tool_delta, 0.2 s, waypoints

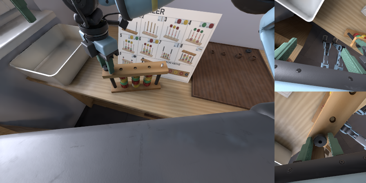R -116 273 245, -5 100 -6, 75 -1 -66, 38. L -328 116 264, 1 100 -9, 100 0 10, 110. Base. Head -6 63. Camera 1201, 0 89 46, 100 0 0

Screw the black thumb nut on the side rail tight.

R500500498497503442505 L500500500 B500500500
